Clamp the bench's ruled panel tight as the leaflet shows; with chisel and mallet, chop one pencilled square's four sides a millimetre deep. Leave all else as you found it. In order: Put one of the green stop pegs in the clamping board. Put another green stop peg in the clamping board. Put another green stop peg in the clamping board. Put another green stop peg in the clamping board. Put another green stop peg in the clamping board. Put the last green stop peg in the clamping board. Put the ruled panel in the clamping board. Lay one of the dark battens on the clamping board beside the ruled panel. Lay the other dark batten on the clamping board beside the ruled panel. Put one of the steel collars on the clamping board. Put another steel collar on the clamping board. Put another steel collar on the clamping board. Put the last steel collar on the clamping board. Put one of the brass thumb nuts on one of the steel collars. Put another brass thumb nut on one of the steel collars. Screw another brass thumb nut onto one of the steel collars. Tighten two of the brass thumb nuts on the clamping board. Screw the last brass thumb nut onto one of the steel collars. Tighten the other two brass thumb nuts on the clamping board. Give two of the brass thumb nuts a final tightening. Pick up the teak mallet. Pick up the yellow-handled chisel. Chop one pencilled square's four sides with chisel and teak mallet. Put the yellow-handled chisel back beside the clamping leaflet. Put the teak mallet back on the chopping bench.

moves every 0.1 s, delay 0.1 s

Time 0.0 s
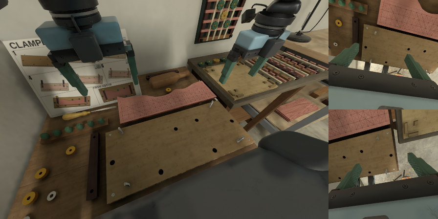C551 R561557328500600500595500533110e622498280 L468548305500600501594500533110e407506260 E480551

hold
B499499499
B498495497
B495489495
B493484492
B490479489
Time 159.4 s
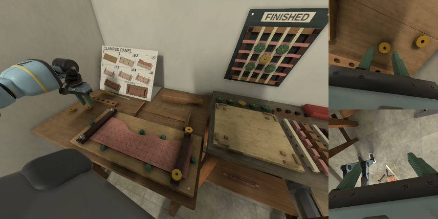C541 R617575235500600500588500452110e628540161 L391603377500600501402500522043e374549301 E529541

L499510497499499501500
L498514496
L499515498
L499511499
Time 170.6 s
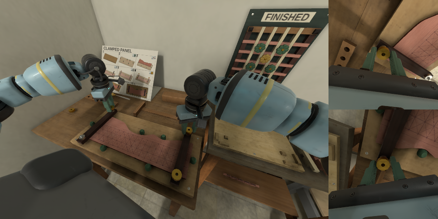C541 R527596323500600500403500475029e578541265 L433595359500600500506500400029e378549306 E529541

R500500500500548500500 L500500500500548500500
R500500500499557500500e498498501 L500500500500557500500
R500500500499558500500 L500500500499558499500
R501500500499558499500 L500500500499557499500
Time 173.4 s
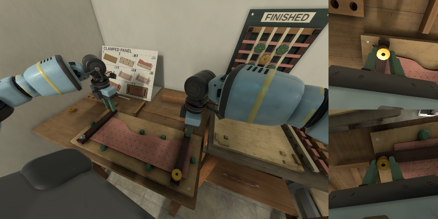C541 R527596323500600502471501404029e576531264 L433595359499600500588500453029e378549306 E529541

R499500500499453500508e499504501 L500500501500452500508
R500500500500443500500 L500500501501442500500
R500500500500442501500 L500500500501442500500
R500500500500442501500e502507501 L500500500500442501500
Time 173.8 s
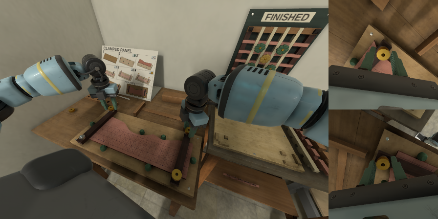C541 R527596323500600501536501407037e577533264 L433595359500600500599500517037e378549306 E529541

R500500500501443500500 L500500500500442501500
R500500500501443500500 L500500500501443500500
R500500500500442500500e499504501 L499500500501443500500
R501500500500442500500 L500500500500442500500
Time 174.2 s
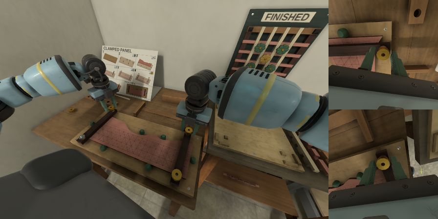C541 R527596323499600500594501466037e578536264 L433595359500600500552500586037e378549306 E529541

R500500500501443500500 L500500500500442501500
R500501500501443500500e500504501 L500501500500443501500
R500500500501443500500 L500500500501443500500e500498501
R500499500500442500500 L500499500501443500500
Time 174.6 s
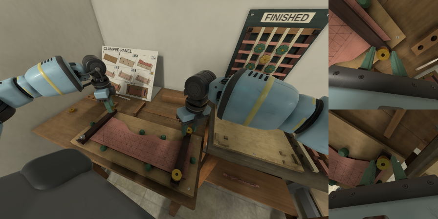C541 R527596323499600500588501548037e578538264 L433595359500600500469500595037e378549306 E529541

R500499500500442500500 L500498500501443500500
R500500500501443500500e500501500 L500501500500443501500
R500501500501443500500 L500501500500442501500
R500500500500443500500 L500500500500442500500
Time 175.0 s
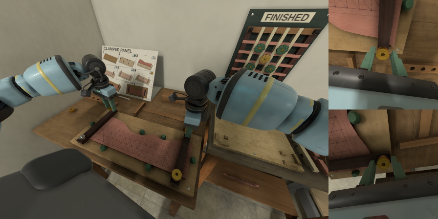C541 R527596323500600500521500598037e578540265 L433595360500600500408500540037e378549306 E529541

R500501500500443500500e499503501 L500500500500443500500
R500499501501442501500 L500500500500443501500
R500500500501442501500 L501500500501442501500
R500500500501442500500e500500500 L500499500501442501500
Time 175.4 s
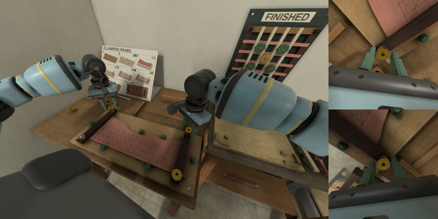C541 R527596323500600499440500580037e578540265 L433595359500600500410500457037e379549306 E529541

R500500500501443500500 L500500500500443500500
R500499500501443500500 L499500500500443500500
R500501500500443500500e500503500 L500501500500442501500
R500500500500446500463 L500500500500445501463e499496500
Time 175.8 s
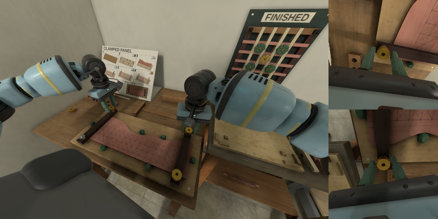C541 R527596323500600500400500508037e578542265 L433595359500600500473500404037e378550306 E529541

R500500500500481500500 L500500500500481500500
R500500500500525500500 L500499500500526500500
R500500500500551500500e500497500 L500500500500551499500
R500500500500557500500 L500500500500557499500
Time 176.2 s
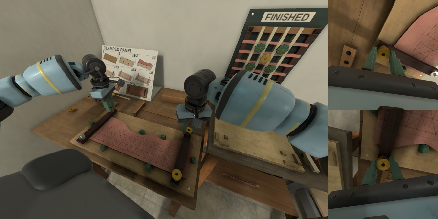C541 R527596323500600500400500502029e578542265 L433595359500600500479500402029e378548306 E529541

R500500500499558500500 L500500500500558500500
R501500500499558500500e500498500 L500500500500558500500
R501500500499557500500 L500500499499558500500
R501500500499557499500e499496500 L500500499499557499500
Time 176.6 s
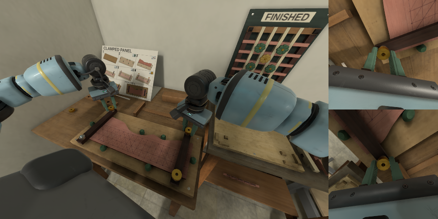C541 R527596323499600500444500583029e578541265 L433595359500600500408500462029e378549306 E529541

R501500500499558499500 L500500499499557499500
R501500500499558499500e498494500 L500500499499558499500
R501500499498558500500 L499500499499558499500
R501500499498558500500 L499500499499557499500
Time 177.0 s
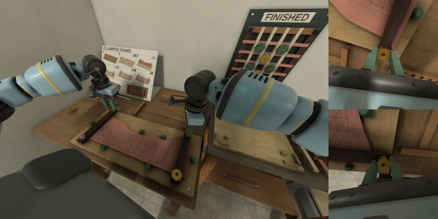C542 R527597323500600500516500599029e578540265 L433596360500600500406500535029e379550306 E529541

R501500499498557500500e500498500 L499500499499557500500
R501500499498557500500 L499500499499558500500e499499500
R501500499498558500500 L499500499499558499500
R500500499498558500500 L499500500499557499500
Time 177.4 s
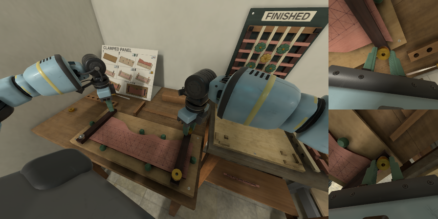C542 R527596323499600501590500543029e578538264 L434595359500600501475499597029e378548306 E529541

R500500499498558500500e499494499 L498500500499557500500
R500500499499557500500 L498500500499557500500
R500500499499557500500 L498500500499557500500
R500500499499558500500e500495499 L499500500499558500500
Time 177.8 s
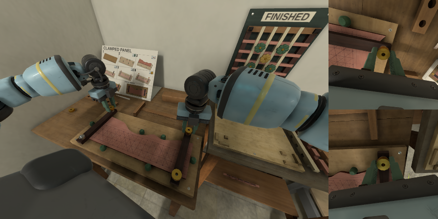C541 R527596323500600501596500471029e577536264 L433595359500600501547499588029e378549306 E529541

R500500499499558500500 L499500500499558500500
R500500499499557500500e499495499 L499500501499557500500
R500500499499557500500 L499500501499557500500
R500500499499558500500e498492499 L499500501500557500500
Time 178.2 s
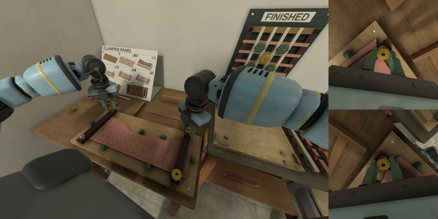C541 R527596323500600501541501409029e577534264 L433595359500600500598500522029e378549306 E529541

R500500499499557500500 L499500501500557500500
R500500499499542500500 L499500501500543500500
R500500499499520500500 L500500501500520500500
hold
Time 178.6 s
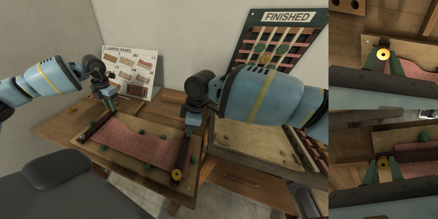C541 R527596323500600501473501404029e577532264 L433595359500600500589500454029e378549306 E529541

hold
R500500499499500500510 L500500501500500500510
R500500499499500500509 L500500501500500500509
hold
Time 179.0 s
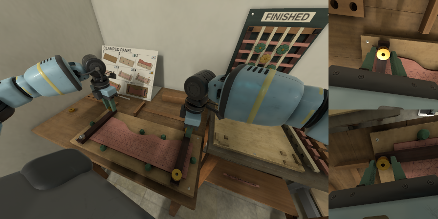C541 R527596323500600501471501404039e577532264 L433595359500600500588500453038e378549306 E529541

L499493500500498500500
L497482500500497500500
L491482502500490500500
L482491503500481500500
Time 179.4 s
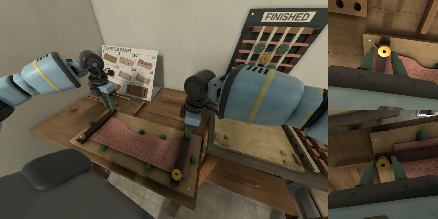C541 R527596323500600501471501404038e576532264 L431590360500600500591500459038e378548306 E529541

L473498505500471500500
L466500506500463500504
L462501507500457500500
L458503508500454501500
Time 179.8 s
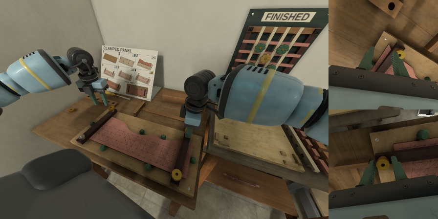C541 R527596323500600501471501404038e576532264 L420589362500600500600500502042e375548302 E529541

L457505508500453501500
L457506508501453501500
L457508507501453501500
L458509508501453501500
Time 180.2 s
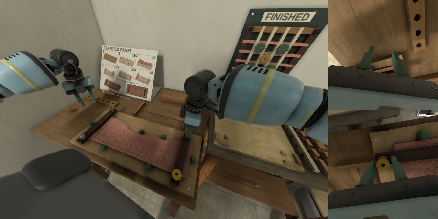C541 R527596323500600501471501404038e576532264 L399592366500600500569500572042e369547295 E529541

L458511508500452501500
L458512508500452500500
L460513507501454501500
L464513506501458501500
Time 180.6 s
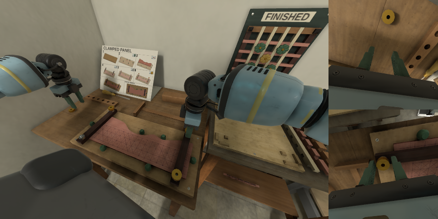C541 R527596323500600501471501404038e576532264 L383597369500600499513501599042e368547294 E529541

L469512505500463501500
L474510505500469501500
L481507504501477501500
L487505503501485500500
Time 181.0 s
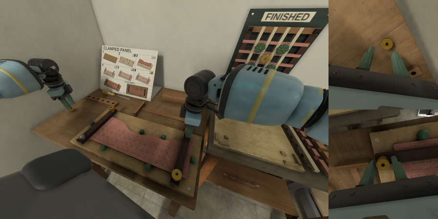C541 R527596323500600501471501404038e576532264 L371601371500600499462501593042e369547294 E529541

L492503501500492500500
hold
hold
L501501500
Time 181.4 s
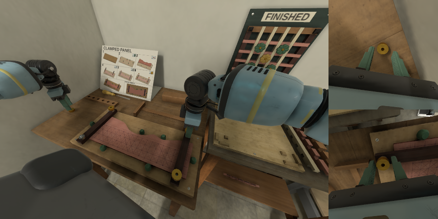C541 R527596323500600501471501404038e576532264 L368603371500600499453500588042e369548294 E529541

L500507499501500500500
L500513498
L500515499
L500514500
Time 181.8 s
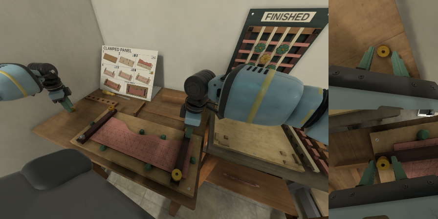C541 R527596323500600501471501404038e576532264 L368606371500600500453500588042e369548294 E529541

L500509500
hold
hold
L500499500500500500460
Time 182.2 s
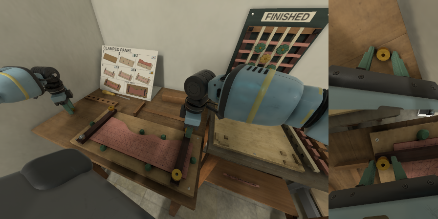C541 R527596323500600501471501404038e576532264 L368609371500600500453500588042e369548294 E529541

L500500500500500500460
L500500500500500500466
hold
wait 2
R499490499500498500500 L501486499500498500500
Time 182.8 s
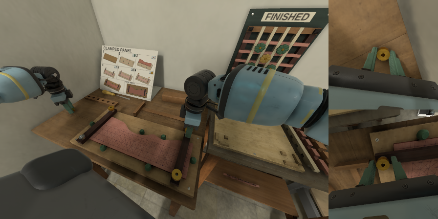C541 R527596323500600501471501404038e576532264 L368609371500600500453500588029e369548294 E529541

R499481498500495500500 L503473498500495500500
R499483496500486501500 L507468494500485500500
R498493495500476500500 L511470490500474500500
R497498493500466500500 L516470485500465500500
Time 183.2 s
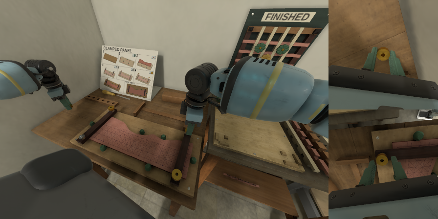C541 R527590322500600500486500401038e577530263 L370599369500600500439500579029e367546291 E529541

R497498491500461500500e506500497 L521469481500459500500
R497498490500459500500e505500498 L525476476500457500500
R496498490500459500500e505502498 L528485473500457500500
R495499490500459501500e505501498 L530493472500457500500
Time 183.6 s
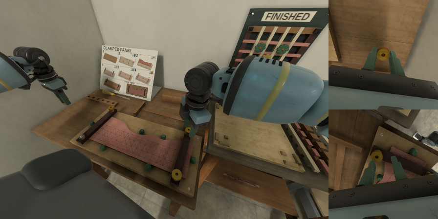C541 R525589318500600500542500409038e579531263 L379588360499600501405499532029e363542284 E529541

R496499490500459500500 L532498470500457499500
R496497490501460500500 L533500469500457499500e493497483
R496499490500460500500 L533501468499457499500
R497499490500459500503 L533500469499457500500
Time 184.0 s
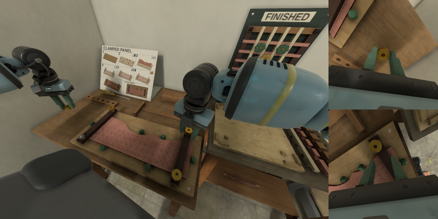C541 R523589314499600500582501443038e581531262 L391586349500600501403500476029e361540278 E529541

R496499490500459500500e503502499 L534501469500457500500
R496499490500460500500e503502499 L534501468500457500500
R496498490500459500500e503502499 L533501468500458499500
R496498490500457501500e503502499 L532504470500458499500
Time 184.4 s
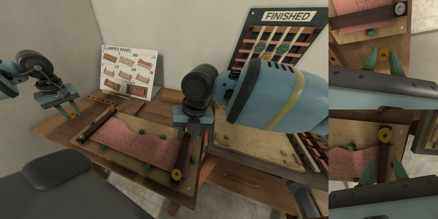C542 R522588310500600500600500500041e582532262 L405586335499600501436500423029e359539274 E529541

R496500489500456500500e503502499 L531507472500459499500
R496499489501454500500e504504499 L527509475499463500500
R495498489501452500500e503504500 L522509480499470500500
R495500488500451500500e503503500 L516509486500478499500
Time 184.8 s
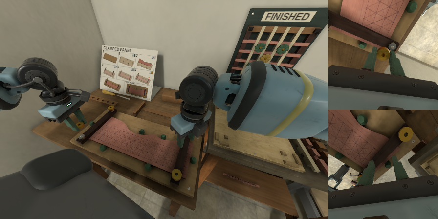C541 R520588305500600500579500562041e584533261 L418589323499600501489501401029e359538273 E529541

R495500488500451500500 L510506491500486499500
R495499488500452500500 L504503495500493500500
R495499488500451500500
R496500488500451500500e501503500
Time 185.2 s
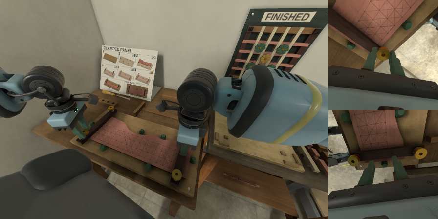C541 R518587300500600500518500598041e584535261 L423592318500600501512501401029e360538275 E529541

R496500489501451501500e503503499
R496500489501451501500e503504499
R495501488500451500500e501504500
R495501488500452500500e499504501
